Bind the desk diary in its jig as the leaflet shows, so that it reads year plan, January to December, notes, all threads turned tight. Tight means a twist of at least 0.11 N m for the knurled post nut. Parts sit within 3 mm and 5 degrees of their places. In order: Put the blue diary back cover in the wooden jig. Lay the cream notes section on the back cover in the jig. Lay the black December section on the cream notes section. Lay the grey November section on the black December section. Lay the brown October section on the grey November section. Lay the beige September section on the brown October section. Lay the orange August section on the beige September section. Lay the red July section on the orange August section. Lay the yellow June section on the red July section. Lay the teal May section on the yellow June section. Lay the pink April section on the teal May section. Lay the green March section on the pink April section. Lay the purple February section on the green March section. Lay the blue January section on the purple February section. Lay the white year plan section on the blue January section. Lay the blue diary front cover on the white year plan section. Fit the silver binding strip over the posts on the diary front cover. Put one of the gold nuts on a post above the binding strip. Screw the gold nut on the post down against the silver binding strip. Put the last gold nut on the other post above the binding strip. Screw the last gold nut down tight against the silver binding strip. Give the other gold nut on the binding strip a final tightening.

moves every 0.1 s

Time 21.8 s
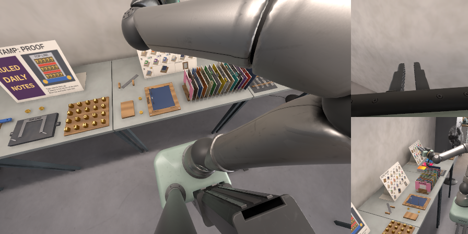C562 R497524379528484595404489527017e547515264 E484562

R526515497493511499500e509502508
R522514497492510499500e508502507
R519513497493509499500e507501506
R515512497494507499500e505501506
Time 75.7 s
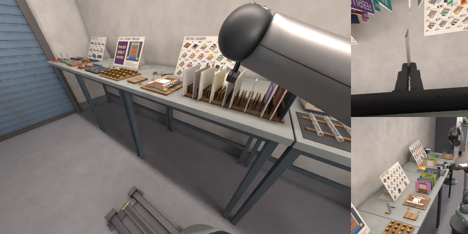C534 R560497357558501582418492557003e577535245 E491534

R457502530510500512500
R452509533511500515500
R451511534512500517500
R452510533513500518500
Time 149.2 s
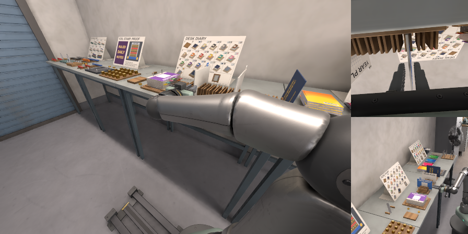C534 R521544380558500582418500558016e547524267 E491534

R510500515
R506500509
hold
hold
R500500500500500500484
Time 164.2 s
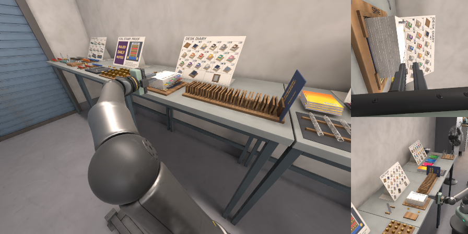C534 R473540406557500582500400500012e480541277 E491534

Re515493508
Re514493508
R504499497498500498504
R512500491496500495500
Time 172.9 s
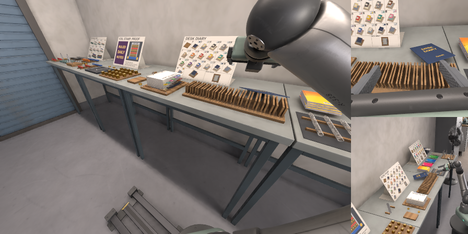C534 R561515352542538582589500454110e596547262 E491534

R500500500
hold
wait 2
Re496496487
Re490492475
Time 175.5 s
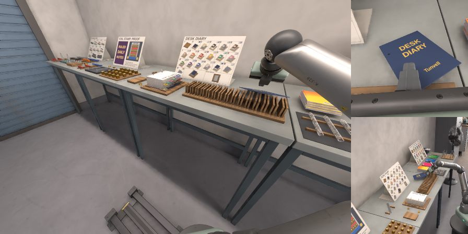C534 R598542380542565563583501444000e588541262 E491534

R523517517495502503500
R513509510497501502500
R507504505
R504503503
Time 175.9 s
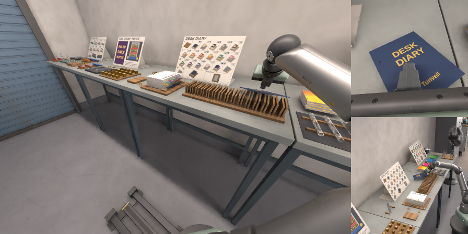C534 R605547386541570558582500443000e590543269 E491534

R502502502
R501501501
hold
hold
R500500500499500500500
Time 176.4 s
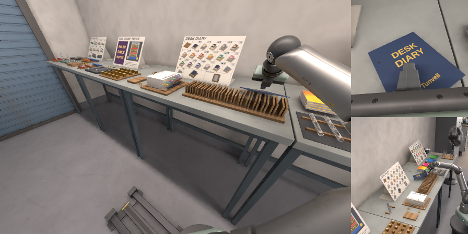C534 R606547386541570558582500443000e590543269 E491534

hold
hold
hold
hold
R501504501
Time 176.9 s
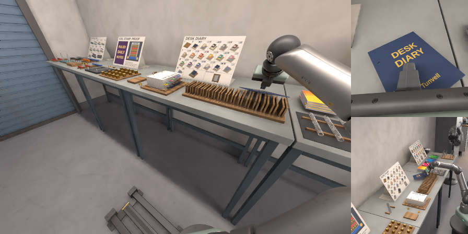C534 R606548386541571558582500443000e590543270 E491534

R501508501
R501508501
R500506501
R500504501
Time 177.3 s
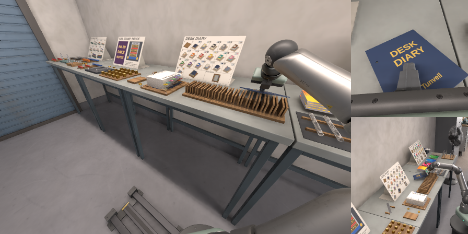C534 R606551386541571558582500443000e591544269 E491534

R500503500
hold
hold
R499503498
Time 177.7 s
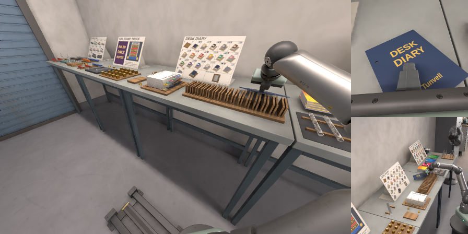C534 R606551386541570558582500443000e591544269 E491534

R498502496499500501500
R496502495498500502500
R495502493
R495502492498501502500
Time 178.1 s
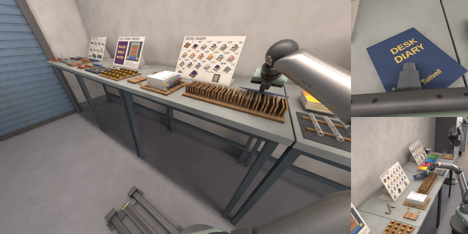C534 R605550384540571558582500443000e591543268 E491534

R494502491497500502500
R493502491496500502500
R494502490496500502500
R494502491496500502500
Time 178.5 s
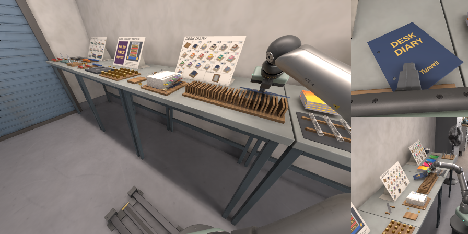C534 R602549381539574556582500442000e590542266 E491534

R494502491496500502500
R494502492497500503500
R495502492497500503500
R496503494497500502500
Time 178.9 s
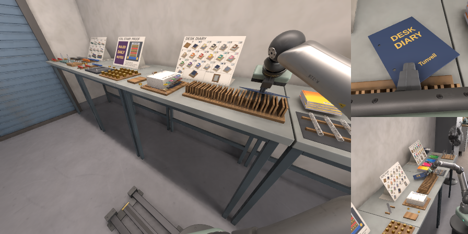C534 R600548377537576553582501442000e589542265 E491534

R497503496497500501500
R498503497
R498504498498500501500
hold
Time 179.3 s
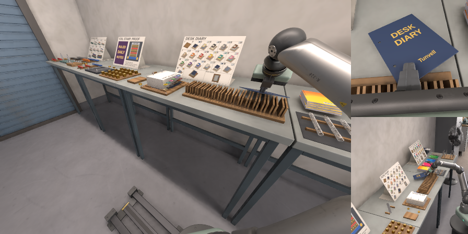C534 R599548376536577552582500442000e589541265 E491534

hold
hold
R500495500498498499500
R501485499498493496532
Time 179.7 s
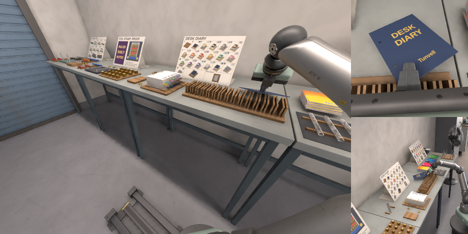C534 R598546376536578552583498445000e588541265 E491534

R504478498498483490500
R507478496497474484500
R510482493497470481500
R513487491497468480500
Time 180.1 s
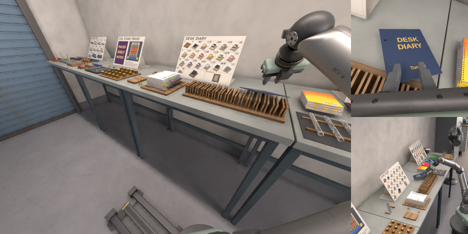C534 R602537373532572562595474481032e592544263 E491534

R515491490497468480500
R514493489497468480500
R513495489497468480500
R514496489496467480500
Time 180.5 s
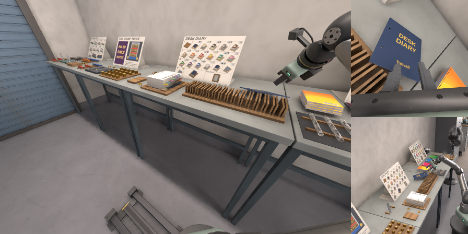C534 R608534368520567572580447527032e602553259 E491534

R514495488496467480500
R514495488497468480500
R514496487497468480500
R515496486497470481500
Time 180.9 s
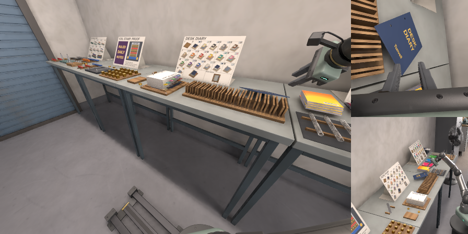C534 R615532362504567574539431561032e609561260 E491534

R513497488498477486500
R510498491499486491500
R506498495499493495500
R503499497499496497500
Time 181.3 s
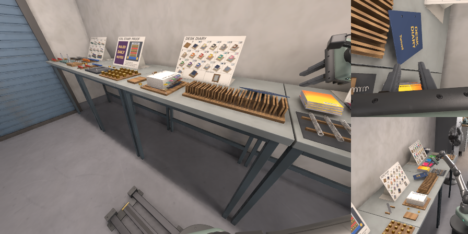C534 R618531359498568573518428567032e610563262 E491534

hold
R501500499
hold
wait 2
Re498497498
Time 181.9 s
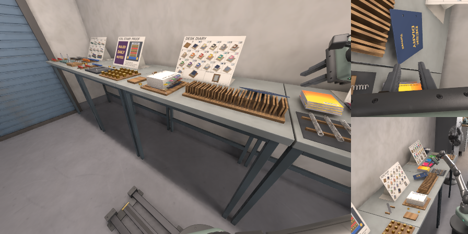C534 R619531359498568573516428568032e610563262 E491534

Re493489489
Re487482481
Re483479480
R500500500e482479482
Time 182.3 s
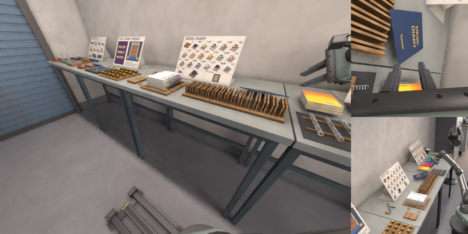C534 R619531359498568573516428568032e605557256 E491534

Re481480485
Re486486491
hold
hold
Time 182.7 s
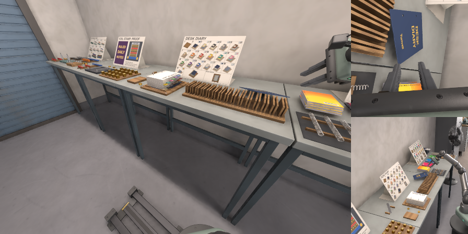C534 R619531359498568573516428568032e599551251 E491534

hold
R500509503
R500519507
R500525510
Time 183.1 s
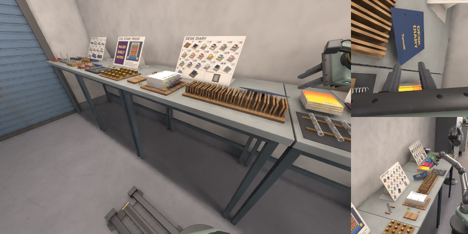C534 R619534360498568573516428568032e601552250 E491534

R499527510
R500526510
R500523510
R499517510
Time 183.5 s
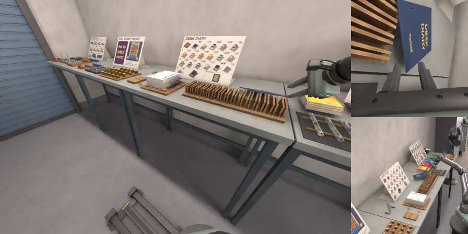C534 R618546365498568573516428568032e605557249 E491534

R499512509e501500502
R500510509
R500510509
R500509509
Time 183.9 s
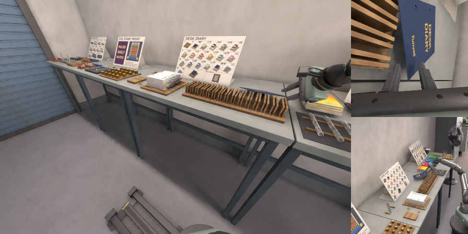C534 R618551369498568573516428568032e605557250 E491534

R500507507
R500505505
hold
R499500501
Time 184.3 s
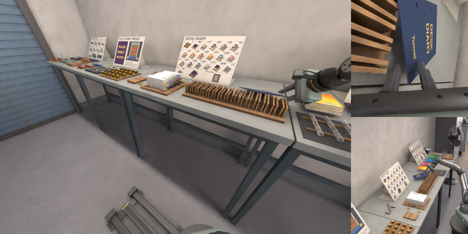C534 R618553371498568573516428568032e606558251 E491534

hold
hold
hold
R500500500499500500468
hold
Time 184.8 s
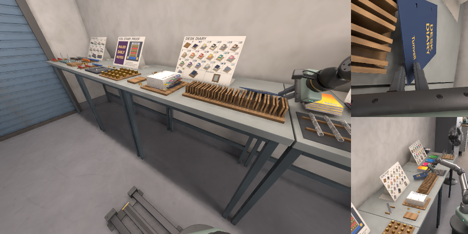C534 R618553371498569573516429568014e606558251 E491534

hold
hold
R500501500500500500500
R500499500501500500500
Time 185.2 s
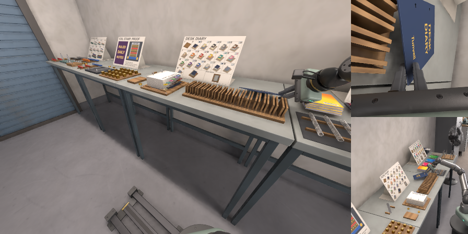C534 R618552372499566575516426566012e606558251 E491534

R501498500502500500500
R501497501503500500500
R501495501505501500500
R501494502506501500500
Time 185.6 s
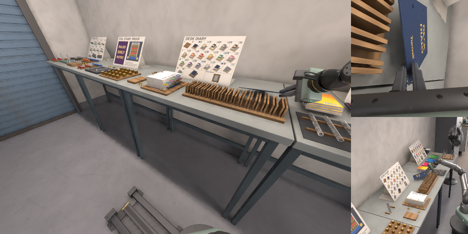C534 R619550372500560580516421559009e607559248 E491534

R502494502507501500500
R502494502507501500500
R502494503507501500500
R501494503507501500500
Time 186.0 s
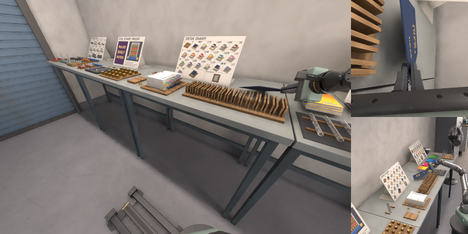C534 R619546373502548587516413548004e608562244 E491534

R501494503506501500500
R501495502505501500500
R501495501505501500500
R501493501506501500500
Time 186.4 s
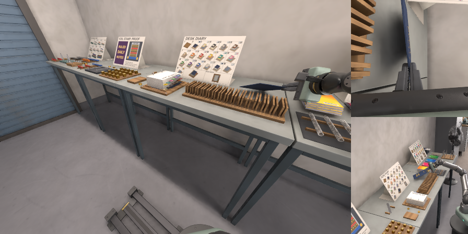C534 R620544374503541591516410540002e609563242 E491534

R500491501507500499500
R500491501507500499500
R501492500506501500500
R500495500504501500500
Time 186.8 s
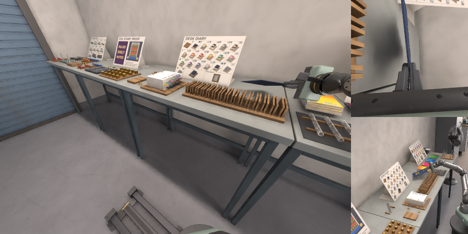C534 R620540374505532595515406531002e609565240 E491534

R500498500
R500499501501500500500
R500499500501500500500
R500500500
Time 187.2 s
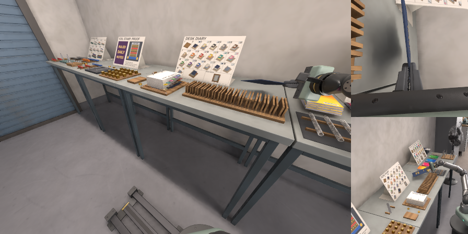C534 R620540375505530595515406529002e609565240 E491534

hold
hold
Re509511506
Re516520511
Re517523513
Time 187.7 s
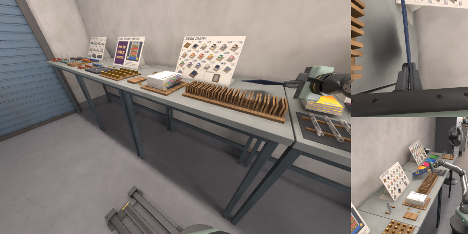C534 R620540375505530595515406529002e613570242 E491534

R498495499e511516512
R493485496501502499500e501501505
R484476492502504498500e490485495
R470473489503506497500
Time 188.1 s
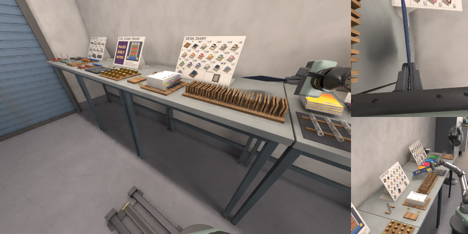C534 R616534373508529595515405528002e613570244 E491534

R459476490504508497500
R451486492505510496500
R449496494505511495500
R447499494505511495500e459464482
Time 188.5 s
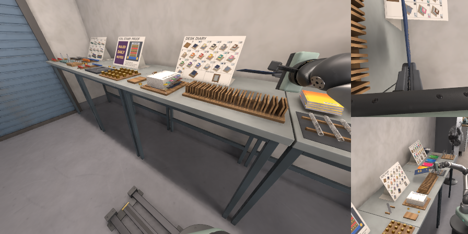C534 R599527369522523595513403520002e598554234 E491534

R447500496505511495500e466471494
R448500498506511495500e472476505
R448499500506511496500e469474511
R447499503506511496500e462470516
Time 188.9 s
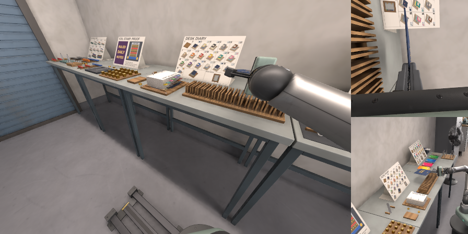C534 R573527368541511591507401509002e584542234 E491534

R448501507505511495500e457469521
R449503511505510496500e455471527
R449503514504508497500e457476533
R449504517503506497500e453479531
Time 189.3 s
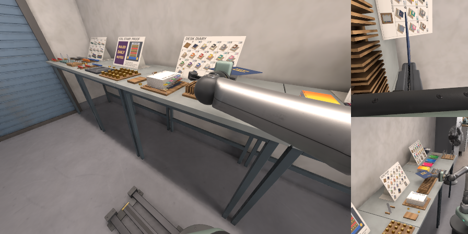C534 R550528373554503584502400502002e565530246 E491534

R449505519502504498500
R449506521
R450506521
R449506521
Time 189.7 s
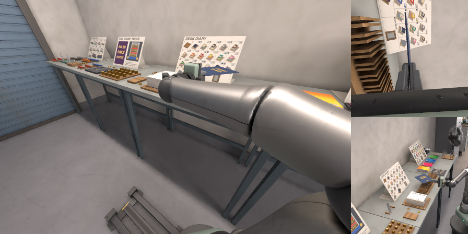C534 R528531382557500582500400500002e544524258 E491534

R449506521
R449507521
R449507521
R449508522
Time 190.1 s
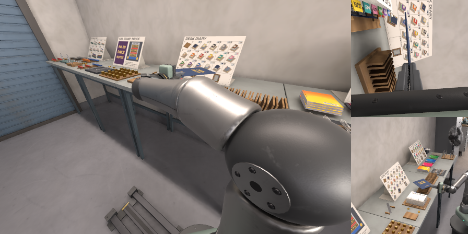C534 R505534391557501582501400500002e523524269 E491534

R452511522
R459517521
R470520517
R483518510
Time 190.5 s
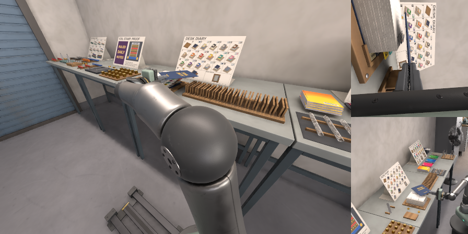C534 R487541400557500582500400500002e506529279 E491534

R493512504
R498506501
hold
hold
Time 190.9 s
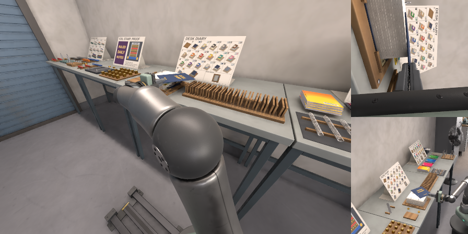C534 R485544401557500582500400500002e504530280 E491534

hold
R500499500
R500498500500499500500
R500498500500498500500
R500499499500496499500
